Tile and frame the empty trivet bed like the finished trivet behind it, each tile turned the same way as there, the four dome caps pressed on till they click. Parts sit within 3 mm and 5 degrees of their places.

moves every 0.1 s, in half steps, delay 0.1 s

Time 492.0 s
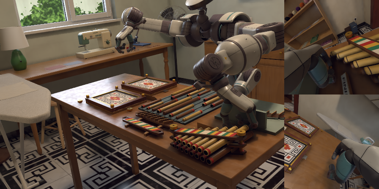C518 R467573694500600500418500443010t524537633i526580635m509554593e478533824 L575617473500600500417500556003t524459634i527427636m508446593e639550563

Lt500498498i500502498m500501496
Lt501496499i501503499
Lm500500496
L500498500i500503499m500500496
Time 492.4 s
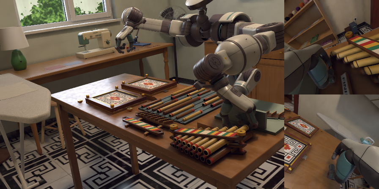C518 R467574694500600500418500443010t524537633i526580635m509554593e478533824 L575617473500600500417500556002t524459633i527427635m508446589e639550563

L500488500i500504499m500500496
L499474504500502500500m500500496
L489454522500508500500t500497499m500500496
L477442541500516500500
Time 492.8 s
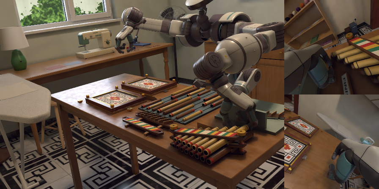C518 R467574694500600500418500443010t524537633i526580635m509554593e478533824 L574615473500600500417500556002t524459633i527428635m508446585e640550563

L462450568500526500500m500499498e534474501
L452468591501534499500e538480502
L442486601501538499500e537488503
L441496603500540500500e528496501
